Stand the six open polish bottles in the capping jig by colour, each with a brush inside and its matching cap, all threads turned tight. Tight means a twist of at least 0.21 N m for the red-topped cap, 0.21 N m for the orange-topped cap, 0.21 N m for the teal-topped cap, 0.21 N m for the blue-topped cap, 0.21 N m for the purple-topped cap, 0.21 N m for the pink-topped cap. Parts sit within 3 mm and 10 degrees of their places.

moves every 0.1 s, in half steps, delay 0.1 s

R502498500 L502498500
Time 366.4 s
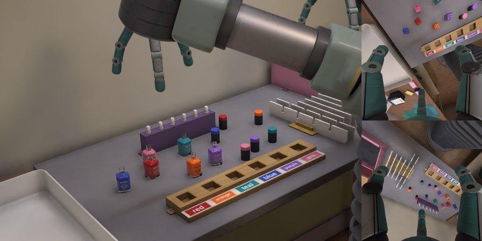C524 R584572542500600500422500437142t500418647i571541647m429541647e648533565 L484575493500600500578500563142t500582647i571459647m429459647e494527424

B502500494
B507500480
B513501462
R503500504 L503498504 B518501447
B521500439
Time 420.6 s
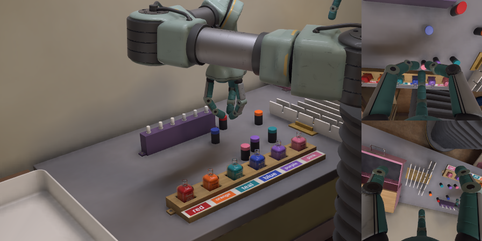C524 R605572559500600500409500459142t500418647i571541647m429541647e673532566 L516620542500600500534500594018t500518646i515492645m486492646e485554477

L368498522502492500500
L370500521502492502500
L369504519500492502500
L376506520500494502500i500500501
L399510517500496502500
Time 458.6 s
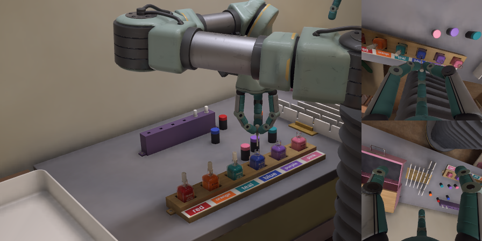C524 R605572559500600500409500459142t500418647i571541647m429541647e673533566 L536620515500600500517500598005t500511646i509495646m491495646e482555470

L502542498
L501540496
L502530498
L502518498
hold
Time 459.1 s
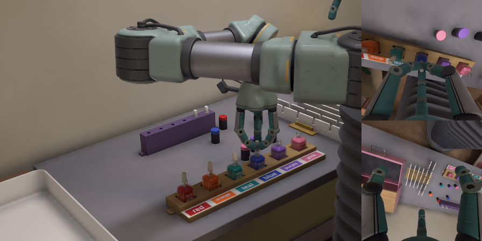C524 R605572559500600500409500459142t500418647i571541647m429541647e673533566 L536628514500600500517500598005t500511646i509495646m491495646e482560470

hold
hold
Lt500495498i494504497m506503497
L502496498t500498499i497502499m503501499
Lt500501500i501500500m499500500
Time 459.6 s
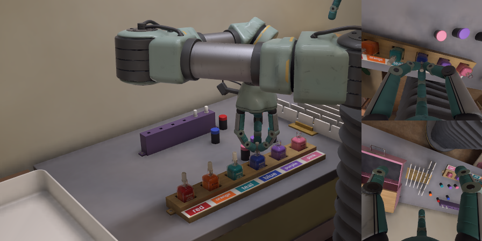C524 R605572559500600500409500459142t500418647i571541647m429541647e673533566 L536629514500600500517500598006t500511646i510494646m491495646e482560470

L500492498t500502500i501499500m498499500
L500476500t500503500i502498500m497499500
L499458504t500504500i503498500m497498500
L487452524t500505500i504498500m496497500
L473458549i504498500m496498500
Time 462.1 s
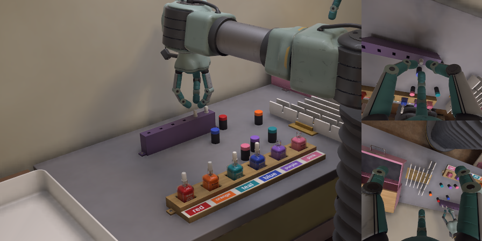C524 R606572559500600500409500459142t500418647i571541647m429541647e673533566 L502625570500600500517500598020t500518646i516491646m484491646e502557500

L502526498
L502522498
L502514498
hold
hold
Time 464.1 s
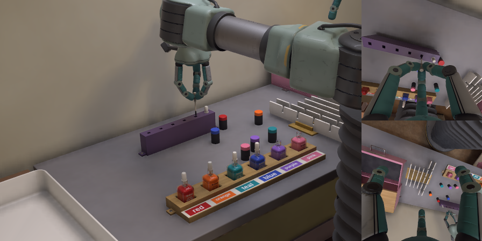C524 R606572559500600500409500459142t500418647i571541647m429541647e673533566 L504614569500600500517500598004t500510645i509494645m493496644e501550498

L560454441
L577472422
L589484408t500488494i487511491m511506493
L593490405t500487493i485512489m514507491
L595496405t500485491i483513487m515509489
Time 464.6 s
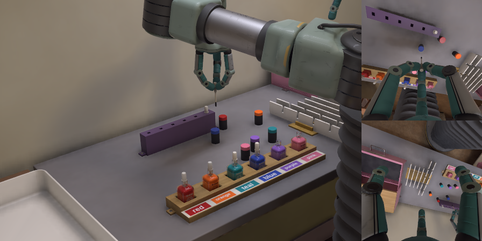C524 R605572559500600500409500459142t500418647i571541647m429541647e673533566 L520607552500600500517500598004t500510645i509494645m493496644e493545487

L595498407t500484491i482514487m516509489
L595502407
L595504407
L592510410
L585518417
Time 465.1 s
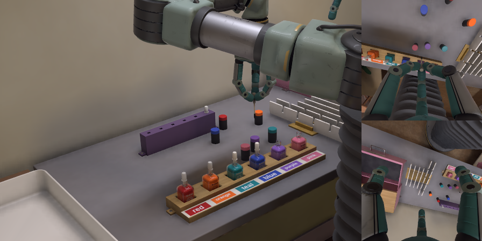C524 R606572559500600500409500459142t500418647i571541647m429541647e673533566 L539608534500600500517500598003t500510645i509494645m493496643e490546483

L560528439m515508490
L533532465t500490494i489511492m508505495
L512526486
L505514495
L502504498t500488494i488510492m509504495
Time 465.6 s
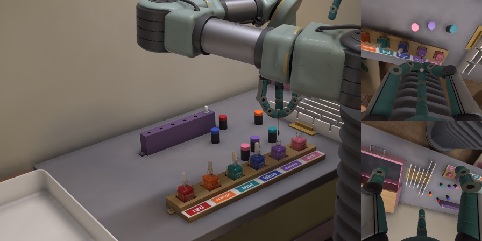C524 R605572559500600500409500459142t500418647i571541647m429541647e673533566 L549614524500600500517500598004t500511645i510495645m493496644e491551485

L502500498i487511491m510505494
hold
hold
hold
Lm509505495
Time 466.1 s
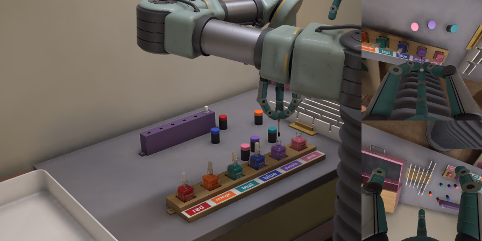C524 R606572559500600500409500459142t500418647i571541647m429541647e673533566 L549615524500600500517500598004t500511646i510495645m493496644e491551486

Li488511492
L500500500
L500506502
L500520500t501489494i489510492m508504495
L502534500
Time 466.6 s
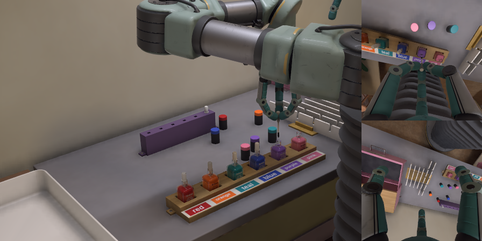C524 R606572559500600500409500459142t500418647i571541647m429541647e673533566 L549616524500600500517500598004t500511646i510495646m493496644e491552486

L502542498
L502544498
L501542496
L501540496m507504496
L502530498
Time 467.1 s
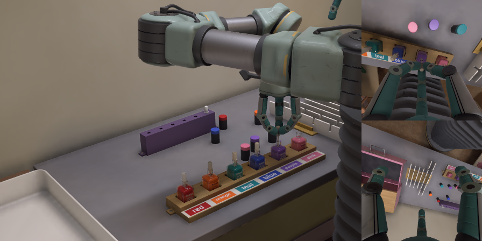C524 R606572559500600500409500459142t500418647i571541647m429541647e673533566 L549625524500600500517500598004t500511646i510495646m493496644e491557486

L502520498
hold
hold
hold
hold
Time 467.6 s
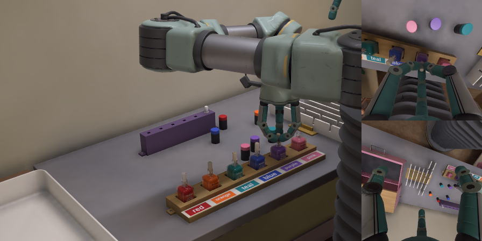C524 R606572559500600500409500459142t500418647i571541647m429541647e673533566 L549629524500600500517500598004t500511646i510495645m493496644e491560486

hold
hold
L500500500
hold
hold
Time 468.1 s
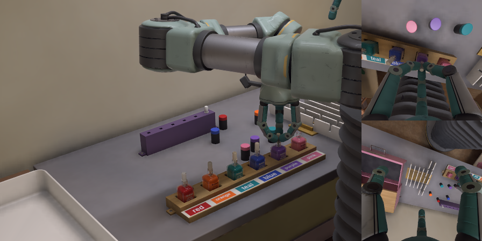C524 R606572559500600500409500459142t500418647i571541647m429541647e673533566 L549629524500600500517500598004t500511645i510495645m493496644e491560486

Lt501487493i487512490m509506494
Lt501486492i486513489m511507493
Lt501484491i484514487m513508491
Lt500492496i492508494m507504496
L500498498t500501500i500500501m500500501
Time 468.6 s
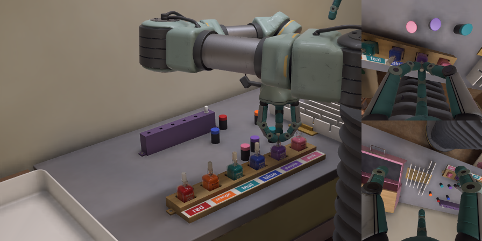C524 R606572559500600500409500459142t500418647i571541647m429541647e673533566 L549629524500600500517500598004t500511645i510495645m493496644e491560486

L500496498t500502500i501499500m499499500
Lt500503500i502499500m497498500
L500488500t500503500i503499500m497498500
L502468498i503499500m497498500
L494454511t500502500i503498500m497498501
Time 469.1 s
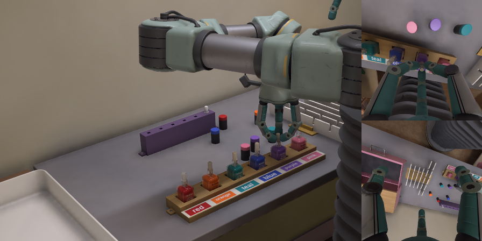C524 R605573560500600500409500459142t500418647i571541647m429541647e673533566 L549627524500600500517500598012t500515646i513493646m489494644e491559486

L476452530t500502500m496498501
L456462557t500502501i502498501m496498502
L441474578t500502501
L432484589m498499501
L427490594i501500500
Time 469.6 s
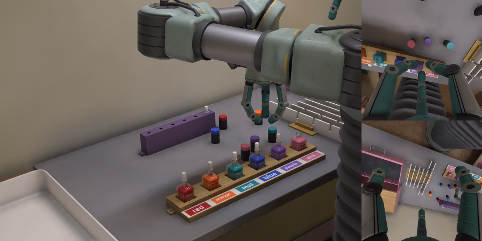C524 R605572559500600500409500459142t500418647i571541647m429541647e673533566 L539620537501600500517500598019t500518647i515491647m485491646e491553487

L427492594
L427496596
L429498593
L429502593
L429504593
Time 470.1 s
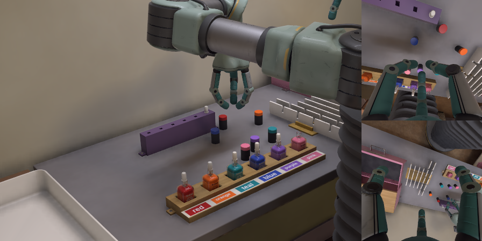C524 R606572559500600500409500459142t500418647i571541647m429541647e673533566 L523619559501600499517501598020t500518647i516491646m484491646e497552494

L431510591
L441514578
L458518555
L476516530
L490508512
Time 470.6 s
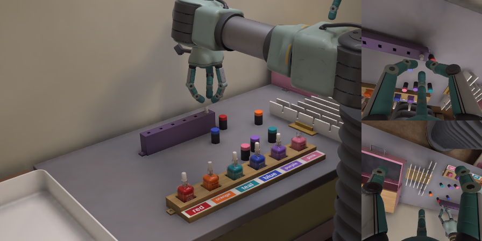C524 R606573560500600500409500459142t500418647i571541647m429541647e673533566 L511623575501600499517501598020t500518647i516491646m484491646e508556505

L496502501
hold
hold
hold
L503510495
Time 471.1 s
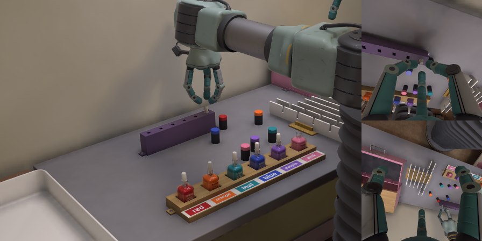C524 R606572559500600500409500459142t500418647i571541647m429541647e673533566 L510623576500600500517500598020t500518647i516491646m484491646e508556505

L503520495
L503528493
L501524496
L501520496
L502514498
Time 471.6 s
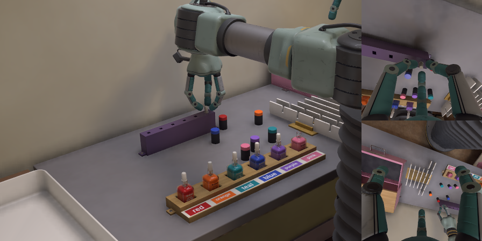C524 R606572559500600500409500459142t500418647i571541647m429541647e673533566 L510629575500600500517500598020t500518647i516491646m484491646e508559505

hold
hold
hold
hold
hold
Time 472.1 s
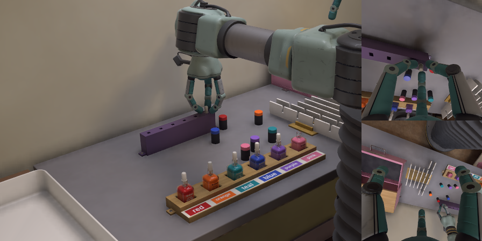C524 R606572559500600500409500459142t500418647i571541647m429541647e673533566 L510630576500600500517500598020t500518647i516491646m484491646e508560505

L501496496
L501496494
hold
hold
hold
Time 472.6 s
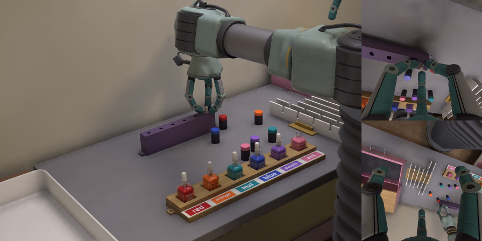C524 R606572559500600500409500459142t500418647i571541647m429541647e673533566 L510630575500600500517500598020t500518647i516491646m484491646e508560505

Lt500495500i497502500m503502500
L502500498i496502500m504502500
Lt500494500i496502500m504502500
Li496502500m504502500
Lt500496498i496502498m504502498
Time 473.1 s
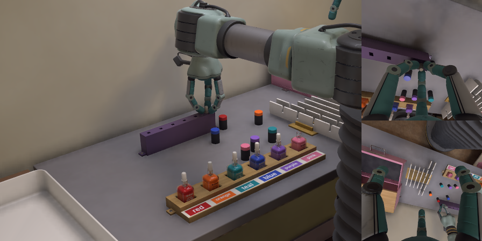C524 R606572559500600500409500459142t500418647i571541647m429541647e673533566 L510630575500600500517500598010t500512647i512493647m488493647e508560505

Lt500491496i489506494m511506494
L501496496t500491496i489506494m510506494
L501492496
L501472496i491506495m508505496
L501446496t500494496m507504496
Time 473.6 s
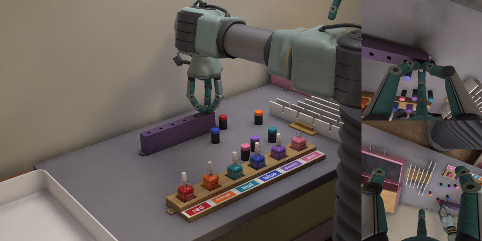C524 R606572560500600500409500459142t500418647i571541647m429541647e673533566 L510629575500600500517500598005t500510646i510494646m491495645e508559505

L501414496t500494497i492505496
L503398493t500495497i493505496m506503497
L519406481
L541430466t500494497i492505496m506504497
L570458443
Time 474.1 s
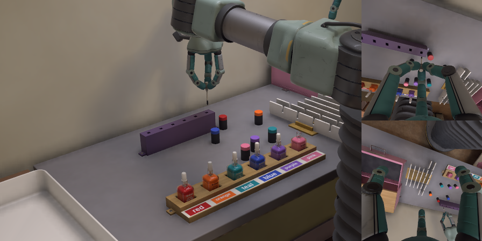C524 R606572559500600500409500459142t500418647i571541647m429541647e673533566 L513611573500600500517500598005t500510646i510494646m491495645e506547502

L590474428
L601484416i492505495m507504496
L604490414t500493496i491506494m508505495
L606494413t500492496i490506494m509505494
L607498415t500491496i489507494m510505494
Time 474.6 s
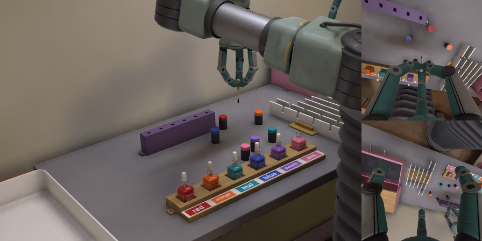C524 R606572559500600500409500459142t500418647i571541647m429541647e673533566 L535607555500600500517500598005t500510646i510494646m491495645e499544495

L607502415t500490495i488507493m511506494e501514506
L605506416e506520513
L603510416t500493496i490506494m508505495
L594516423t500495498i493505496m506503497
L568526443
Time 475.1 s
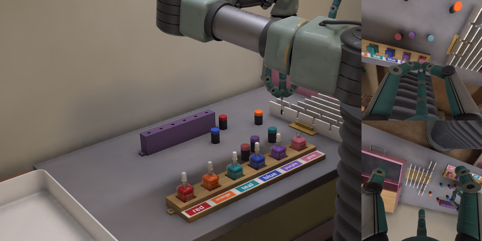C524 R606572559500600500409500459142t500418647i571541647m429541647e673532566 L558609537500600500517500598005t500510646i510494646m492495645e500547497

L540532468
L516528485i493504496m505503497
Lt500495497i494503497
L500504498m504502498
L500500498t500496498i495503497
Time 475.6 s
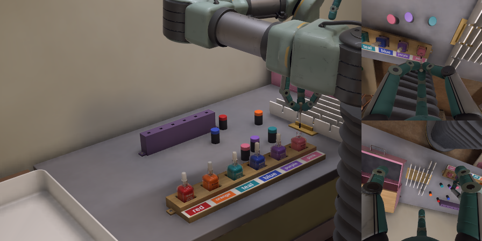C524 R606573560500600500409500459142t500418647i571541647m429541647e673532566 L563614533500600500517500598005t500510646i510494646m491495645e502551499

Li494504497
Lt500495498m506503497
hold
Li493504496
Lm505503497
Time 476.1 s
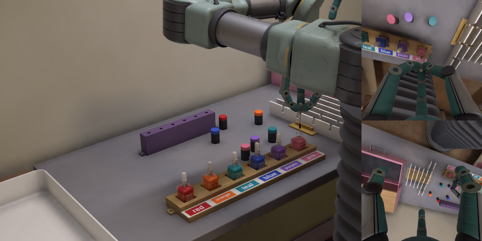C524 R606572559500600500409500459142t500418647i571541647m429541647e673532566 L563614533500600500517500598005t500510646i511494646m491495645e502551499

hold
Lt500496498i494504497m504503498
hold
Li495504497
L500498498
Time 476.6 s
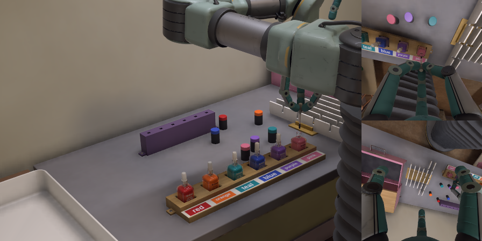C524 R606572559500600500409500459142t500418647i571541647m429541647e673532566 L563614533500600500517500598006t500510646i510494646m491495646e502551499

hold
hold
L500502500
L498508500
L498520500
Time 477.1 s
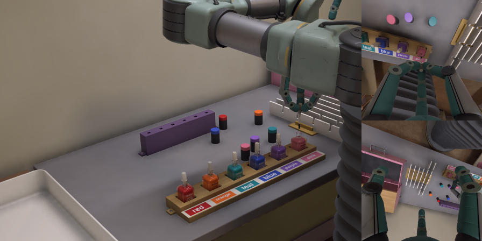C524 R606572559500600500409500459142t500418647i571541647m429541647e673532566 L563615533500600500517500598006t500510646i511494646m491495646e502551499

L500532500
L500540498
L502544498
L500544498
L500542498
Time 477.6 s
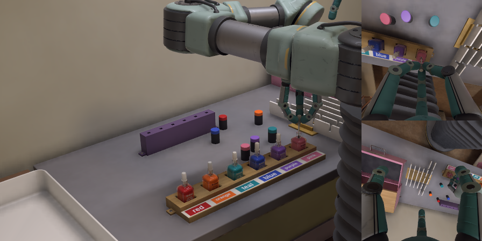C524 R606572559500600500409500459142t500418647i571541647m429541647e673532566 L563624534500600500517500598006t500510646i511494646m491495646e502557500

L500530498
L500518498
hold
Li495503498m504502498
hold
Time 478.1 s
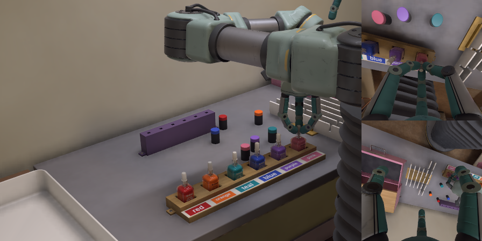C524 R606572559500600500409500459142t500418647i571541647m429541647e673532566 L563629534500600500517500598005t500510646i511494646m491495646e502560500

hold
hold
L502500498
Lt500498499i497502499m502501499
L502498498t500499500i499500500m501500500
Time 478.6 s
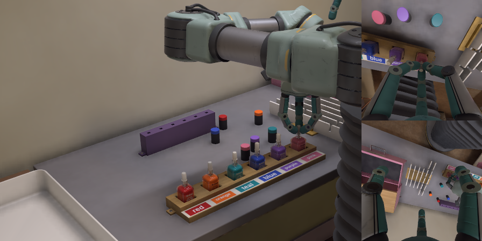C524 R606572559500600500409500459142t500418647i571541647m429541647e673532566 L563629534500600500517500598006t500510646i511494646m491495646e502560500

Lt500501500i501499500m499499500
Lt500503500i502499500m498499500
L500490498t500504500i503498500m497498500
L500470498t500507500i506497500m494497500
L495452505500488500500t500512500i509495500m490494501
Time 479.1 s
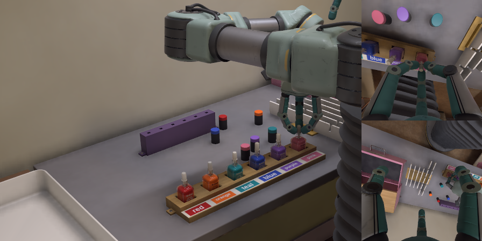C524 R606573560500600500409500459142t500418647i571541647m429541647e673532566 L563627534500600500517500598015t500515647i514492647m488493646e502559500

L485448522500456500500m491495501
L474456544500422500500i505497500
L464470560500398500500m497498500
L459486567500388500500
L458502571500384502500m499500500
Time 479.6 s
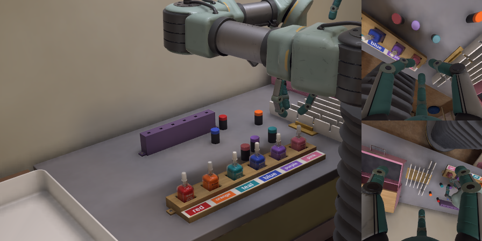C524 R606572559500600500409500459142t500418647i571541647m429541647e673532566 L558619542501600500469500595033t500525646i522488646m479488646e502556499

L461518564500394502500m499500500
L471540549500424502500
L480556529502456500500
L492558511502482500500
L496546503
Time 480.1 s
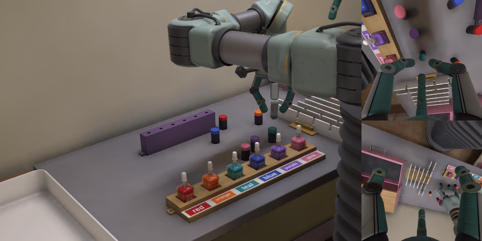C524 R606572560500600500409500459142t500418647i571541647m429541647e673532566 L550628554500600500418501558034t500525646i522488646m478487646e504566501

L500526498
L502512498
hold
hold
hold
